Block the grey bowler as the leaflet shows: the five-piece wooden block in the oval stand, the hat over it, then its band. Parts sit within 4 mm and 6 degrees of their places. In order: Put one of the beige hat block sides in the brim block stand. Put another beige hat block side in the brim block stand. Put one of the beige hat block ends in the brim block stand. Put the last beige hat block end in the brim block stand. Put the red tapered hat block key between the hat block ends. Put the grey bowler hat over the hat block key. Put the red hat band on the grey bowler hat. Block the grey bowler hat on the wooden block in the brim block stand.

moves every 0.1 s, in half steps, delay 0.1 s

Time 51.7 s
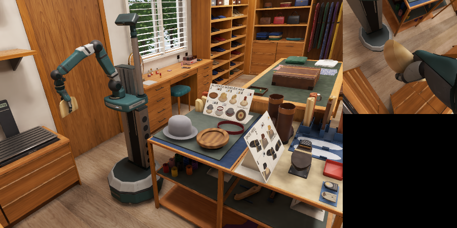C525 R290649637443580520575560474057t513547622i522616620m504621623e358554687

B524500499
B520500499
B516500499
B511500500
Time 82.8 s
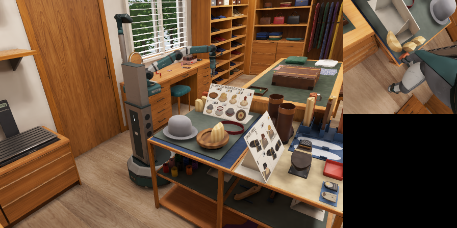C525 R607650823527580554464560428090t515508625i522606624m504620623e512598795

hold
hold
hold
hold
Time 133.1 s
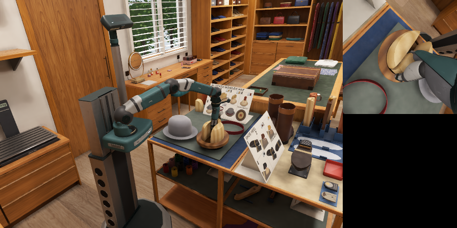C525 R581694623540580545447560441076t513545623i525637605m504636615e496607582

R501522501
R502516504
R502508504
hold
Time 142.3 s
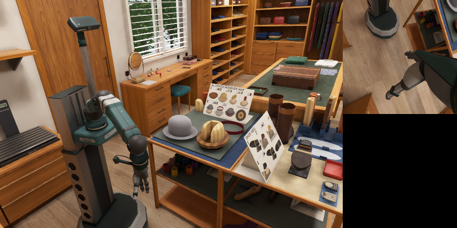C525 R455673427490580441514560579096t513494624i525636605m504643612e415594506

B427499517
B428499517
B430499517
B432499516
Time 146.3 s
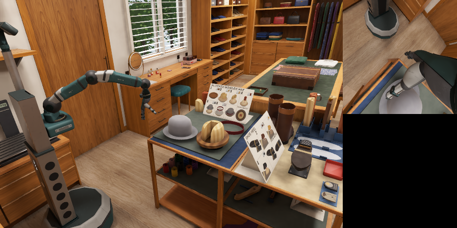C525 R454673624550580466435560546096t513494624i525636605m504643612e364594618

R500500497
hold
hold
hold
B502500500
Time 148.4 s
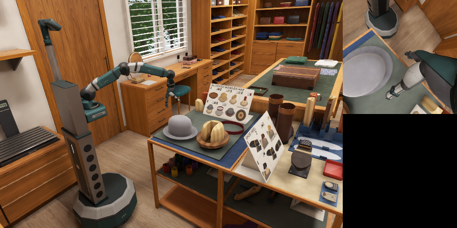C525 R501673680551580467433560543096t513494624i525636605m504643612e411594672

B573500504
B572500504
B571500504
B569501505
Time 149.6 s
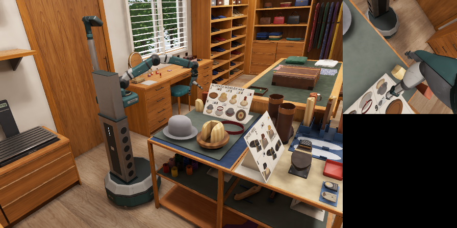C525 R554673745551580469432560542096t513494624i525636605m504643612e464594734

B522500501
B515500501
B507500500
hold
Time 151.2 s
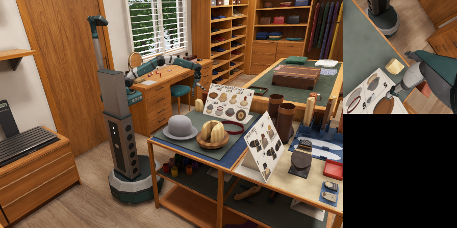C525 R561682755552580469431560541096t513494624i525636605m504643612e472599743

hold
R500500500
hold
Rt501497499
Rt499500500
Rt499508502
hold
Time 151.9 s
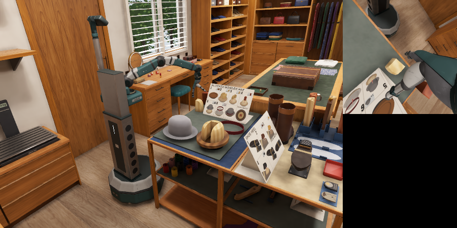C525 R561684755552580469431560541096t513493624i525636605m504643612e473600744

Rt500508501
Rt500505500
hold
Rt501499500
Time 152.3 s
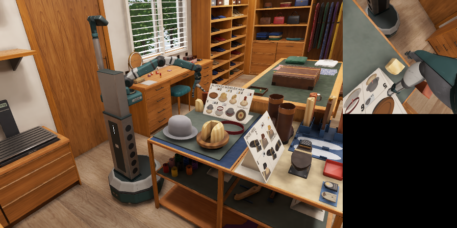C525 R561684755552580469431560541096t512502626i525636605m504643612e473600744

Rt502498500
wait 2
Rt502497499
Rt501500500
hold
Rt501500500
Rt501500500
hold
Rt501500500
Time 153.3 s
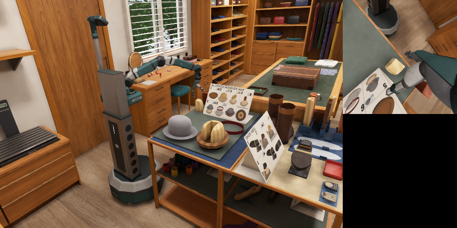C525 R561684755552580469431560541096t516500626i525636605m504643612e473600744

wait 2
R500514500500502500500
R500528500500504500500
R503542500500504500500
R504550498
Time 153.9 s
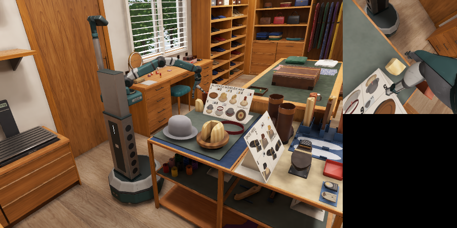C525 R562688755551580468432560542096t516500625i525636605m504643612e473601744

R503554497
R503554497
R503554497
R503552497
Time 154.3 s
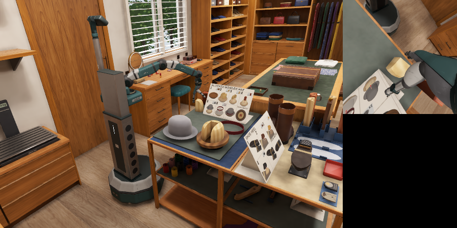C525 R562699755551580468432560542096t517500625i525636605m504643612e476607744

R504544498
R504536498
R501530499
R501522499
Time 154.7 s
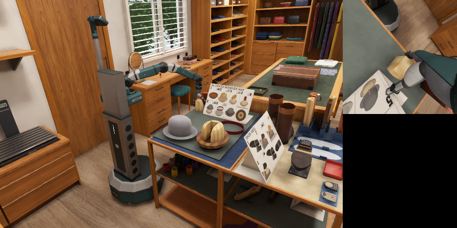C525 R563708754551580468432560542096t517500625i525636605m504643612e478614744

R501512499
hold
hold
hold
Rt502497500i499494505m500493505
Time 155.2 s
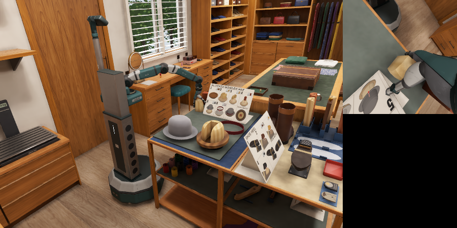C525 R563711754551580468432560542096t517500625i525636605m504643612e478616744

Rt501500500
Rt500518503
Rt498525502i500501499m500496502
Rt498525501m500497501
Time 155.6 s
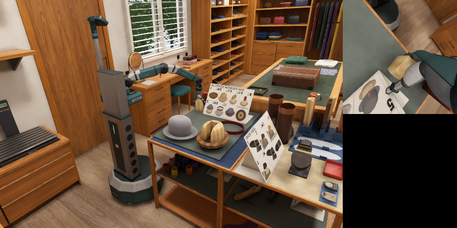C525 R563711754551580468432560542096t517507627i524628612m504636617e478616744

Rt498525498
Rt500524496
Rt501523495
Rt502519495
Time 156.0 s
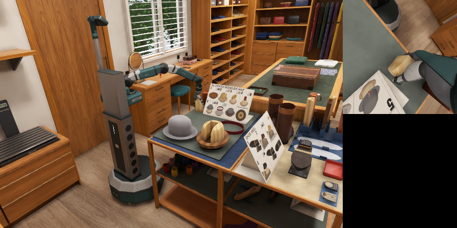C525 R563711754551580468432560542079t515536626i524628612m504633618e478616744

Rt502520493i500504497
Rt502521492i500504497
Rt503522491i500504497
Rt503521490i500504497m500497502
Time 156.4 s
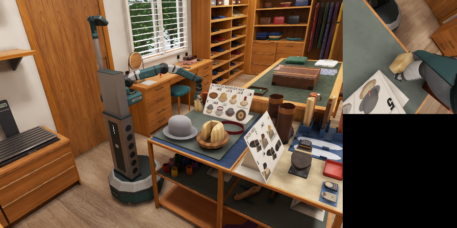C525 R563711754551580468432560542075t516545624i524633608m504636616e478616744

Rt501521490m501494504
Rt500520491i500500499m501490506
Ri500499501
R499500501
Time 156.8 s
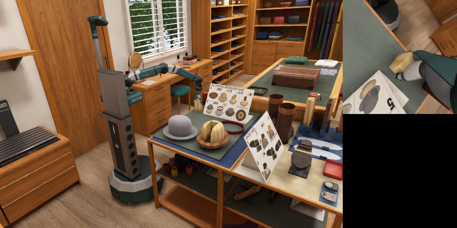C525 R563710754551580468432560542075t515546624i524635606m504636616e478616744

R500490500
R499478501
R499470501m499496502
R496470502t501520491m499494504
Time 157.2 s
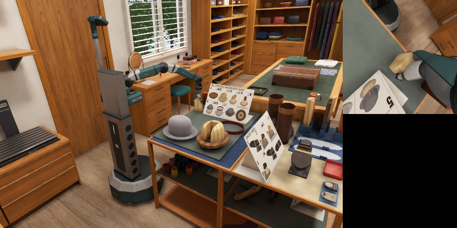C525 R563708754551580468432560542075t515546624i524635606m505636616e478615744

R496482502t500520491m498491505
Rm498489507
Rt500520491
Rt500520491
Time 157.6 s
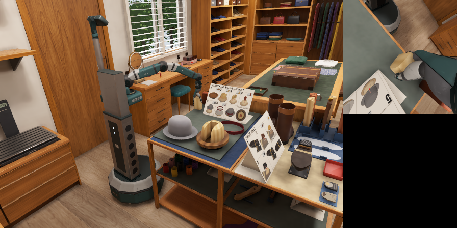C525 R563705755551580468432560542075t513546624i524635606m503637615e477611744

R499496501
R494480503
R492462506
R487438507500502500500
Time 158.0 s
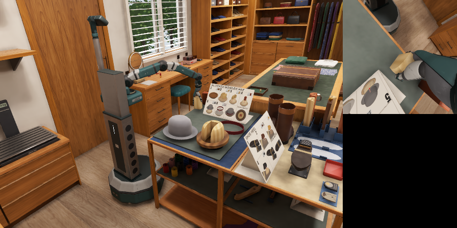C525 R562702755551580468432560542075t512546624i524635606m503637616e477610744

R478426512500506503500
R450442530500514503500
R421466546500524500500
R407480555500528500500
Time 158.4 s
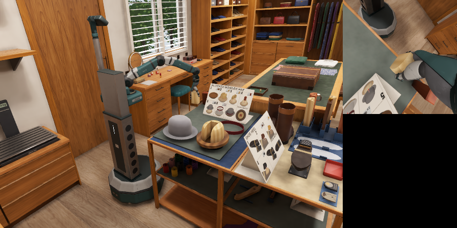C525 R554690759548580464436560547075t512546624i524635606m503637616e472599746

R405482553500530500500
R407484552500530503500
R407484555500530503500
R407484555500530503500
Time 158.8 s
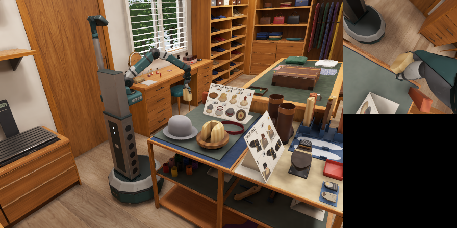C525 R534686771540580455448560560075t512546624i524635606m503637616e461584751

R407484555499530501500
R407484552500530500500
R408484553500530500500
R408482553499530501500
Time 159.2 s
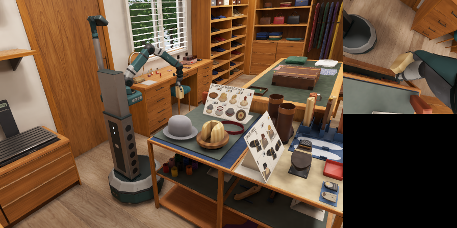C525 R513683782529580447462560570075t512546624i524635606m503637616e450575755

R408482553499530501500
R407484552500530500500
R407484552500530500500
R408484553500530500500
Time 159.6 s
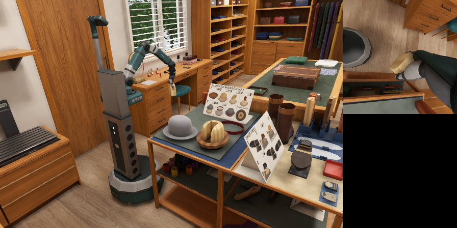C525 R496680792518580443476560576075t512546624i524635606m503637616e440568758

R411484553499530501500
R416484548499528501500
R428486542500524500500
R446490531500518500500
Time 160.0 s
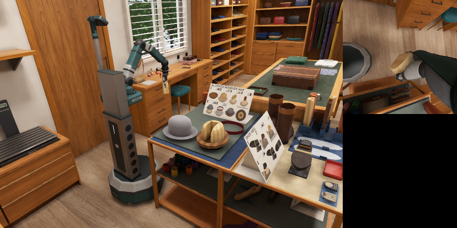C525 R474677805504580440495561579075t512546624i524635606m503637616e430565761

R464492521500512500500
R482496510
hold
hold
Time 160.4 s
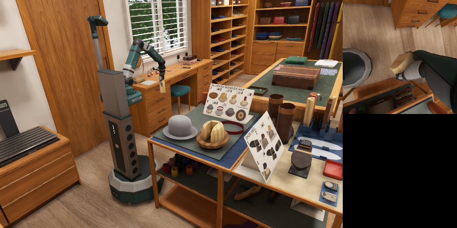C525 R467675808499580439500561580075t512546624i524635606m503637616e426563762

hold
B498500500
B493500498
B485500494
B477500491
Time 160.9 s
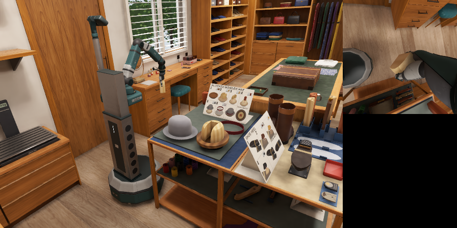C525 R467676808499580439500561580075t512546624i524635606m503637616e426563761

B469500488
B462501485
B455501483
B448501482
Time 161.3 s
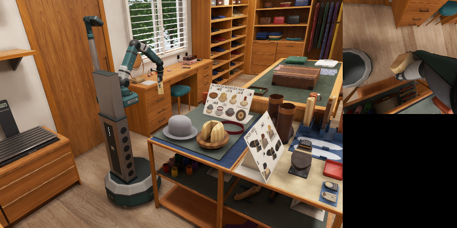C525 R462676795497579439503561579075t512546624i524635606m503637616e419563750

B443501480
R499498499501502499500 B438501478
B435501477
B431502475
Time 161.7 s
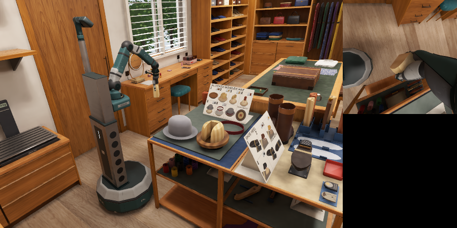C525 R450676773493580440508560579075t512546624i524635606m503637616e405563731

B429502473
B428502474
R500498500 B427502475
B428502475
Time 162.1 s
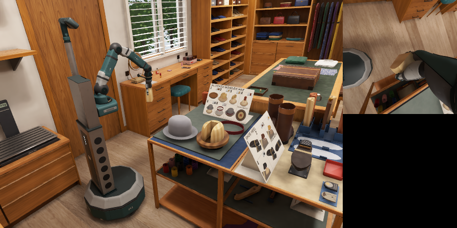C525 R434676746489580441515560578075t512546624i524635606m503637616e386563707

B430502475
B433502476
B436501478
B440501479
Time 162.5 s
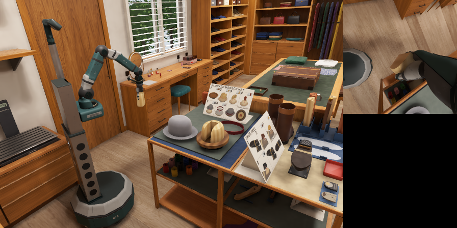C525 R416675720484580442521560577075t512546624i524635606m503637616e364563685

B445501479
B451501482
B457501485
R500500503 B464501487
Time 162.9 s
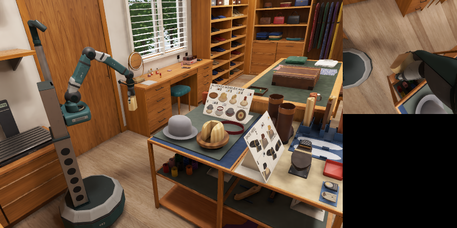C525 R400675700481580443526560576075t512546624i524635606m503637616e346563669

B472500490
R501500501 B479500494
B487500496
B495500496
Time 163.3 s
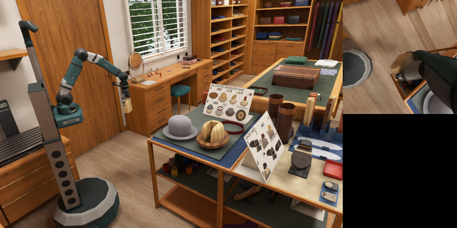C525 R391675691479580444528560575075t512546624i524635606m503637616e336563661

B500500492
B501500483
B500500471
R500498497 B500500461
